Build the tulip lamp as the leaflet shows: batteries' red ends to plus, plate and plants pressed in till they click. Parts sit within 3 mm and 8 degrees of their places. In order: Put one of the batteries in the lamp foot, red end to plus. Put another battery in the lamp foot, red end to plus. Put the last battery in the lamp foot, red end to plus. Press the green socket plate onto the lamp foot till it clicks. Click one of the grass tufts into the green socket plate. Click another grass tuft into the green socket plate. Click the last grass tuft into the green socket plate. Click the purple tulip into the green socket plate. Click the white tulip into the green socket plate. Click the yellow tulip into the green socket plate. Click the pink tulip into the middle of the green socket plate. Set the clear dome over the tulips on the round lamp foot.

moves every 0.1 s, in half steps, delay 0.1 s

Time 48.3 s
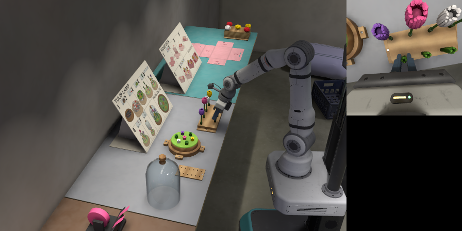C534 R548792677470595512538500592014e624680624

R472444455
R456452435
R444460425
R434468422
R428474422
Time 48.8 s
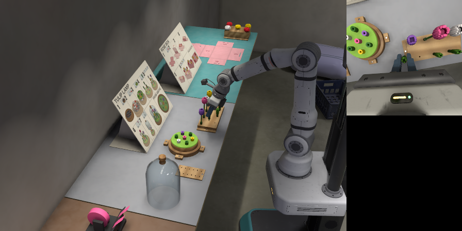C534 R537779662470595513538499592014e629679618

R422480429
R417484433
R413488439
R409492444
R410502453
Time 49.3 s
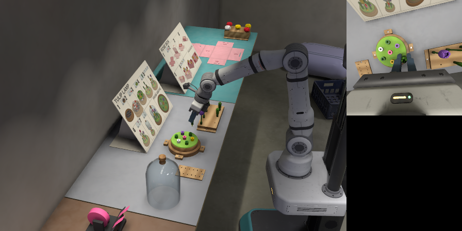C534 R515774644471595513538499592014e619680618

R415510461499498503500
R440520476
R466524489
R488516496
hold
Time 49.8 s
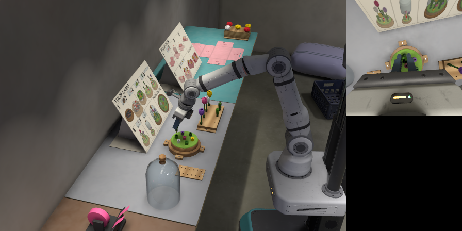C534 R499779637470595513538500593014e602685618

hold
R500498500
R500502500
R500512500
R503520501
R503522501
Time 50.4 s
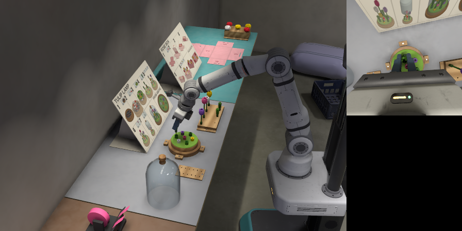C534 R498780636469594512538500593014e602685618

R501520502
R500520500
R500518500
R500514500
R500512500
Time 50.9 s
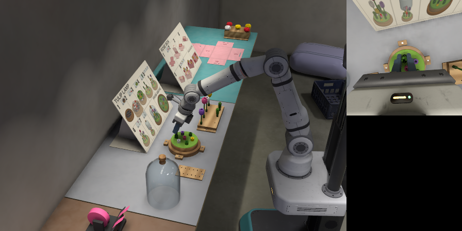C534 R499785637469594512538500593014e600686618

hold
hold
R500506500
R500500500499500498510
hold
hold
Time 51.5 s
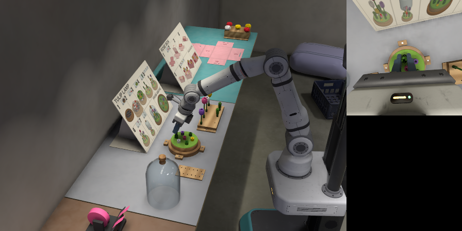C534 R499785637469594512538500593014e600686618

hold
R500494500
R500476500
R502456499
R504438500
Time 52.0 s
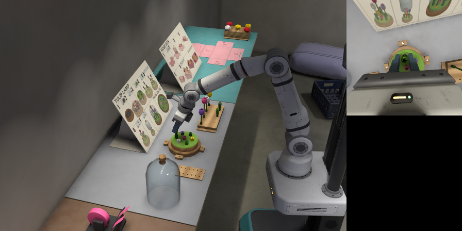C534 R499781637469594512538500593024e601686618

R510434505
R536448523500502500500
R567470541
R584488554500504500500
R586500560
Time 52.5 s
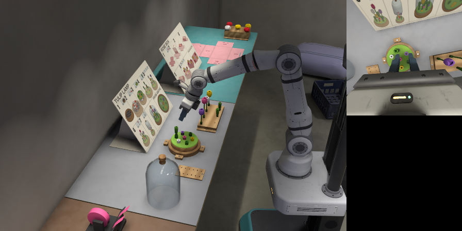C534 R509768643469594513539500592024e612682618

R581508563499504498500
R578510567499504498500
R575514570502504499500
R572516573502504499500
R567520577502504499500
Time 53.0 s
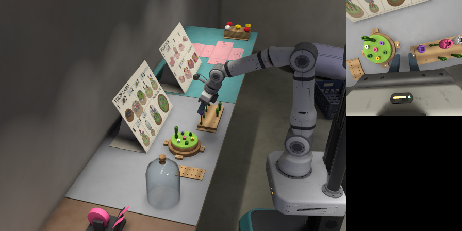C534 R530771661470594513542501591024e627679618

R562524581502504499500
R559526583502504499500
R554528582500504500500
R547534579500504500500
R539538571502504499500
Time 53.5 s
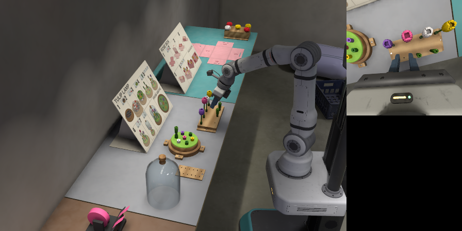C534 R547778683470594514545501589024e629679620

R527536550
R514530527
R504518511
hold
hold
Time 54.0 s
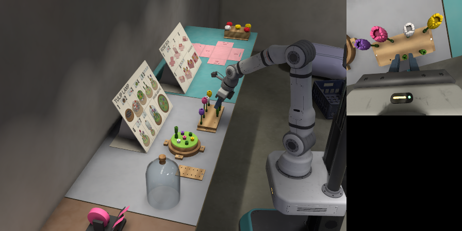C534 R552785692470594515546500589024e625680626

hold
hold
R500514500
R500528500
R500534500
R502530499
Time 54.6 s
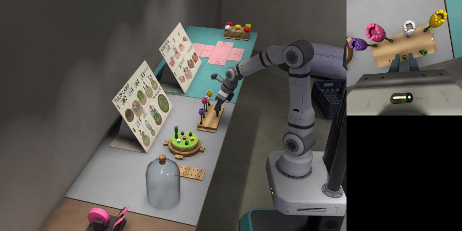C534 R552789692470594515546500589024e624680627

R502528499
R501522502
R500512500
R500504500
hold
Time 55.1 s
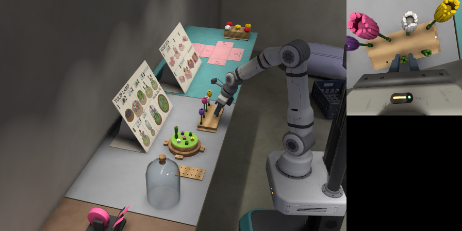C534 R552795692470594515546500589024e621681630

R500500500499502498488
hold
R500500500500500500500
hold
hold
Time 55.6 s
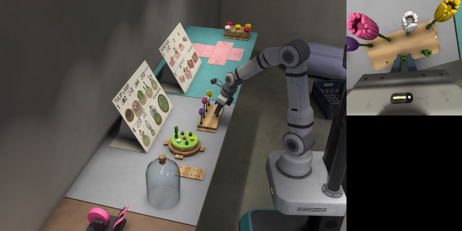C534 R552795692471594515546500589015e621681630

hold
R500496500
R500478500500500500497
R497456497
R490436485
R480430469
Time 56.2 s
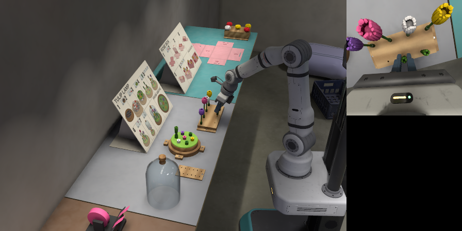C534 R552790692471594515547500589014e623681628

R463436448
R450448429
R442462419
R440474414
R437484412
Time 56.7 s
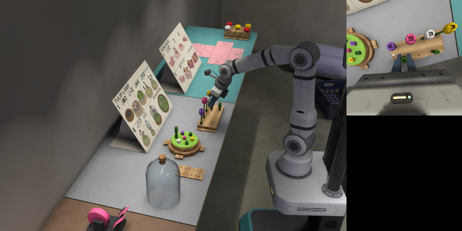C534 R541775677471594516547499588014e629679619

R437488412
R437496412498498501500
R438504414
R441514417
R447522426
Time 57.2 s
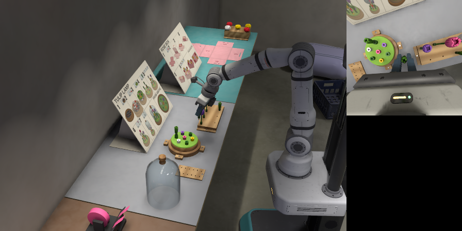C534 R524773653471594516546499589014e624679618

R463528448
R481530471498500501500
R494518489
R497506499
hold
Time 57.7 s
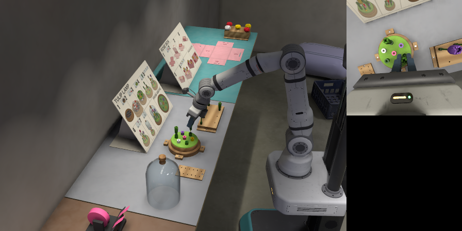C534 R515779641471595515546500589014e616681617

hold
R500510500
R500520500
R500524500
R501522502
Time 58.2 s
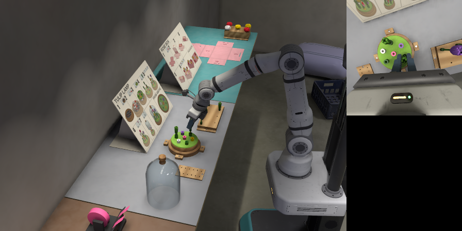C534 R515782641471594515546500589014e614681617

R500520500
R500518500
R500514500
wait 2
R500506500
R500502500499500498510
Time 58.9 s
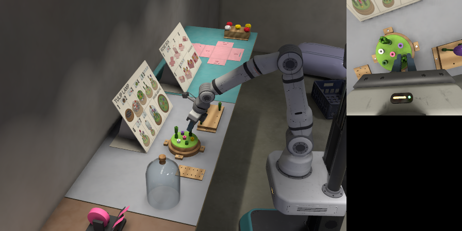C534 R515784641470594515546500589014e613682618

R500500500
hold
hold
R500494500
R500476500
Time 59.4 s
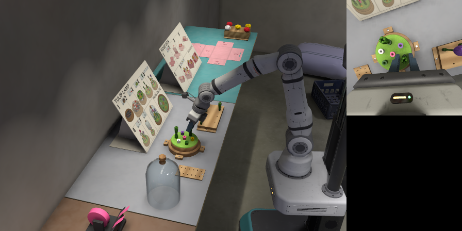C534 R515785641471595515546500589024e613682618

R500456500
R503438501
R509434507
R533448530
R559470555
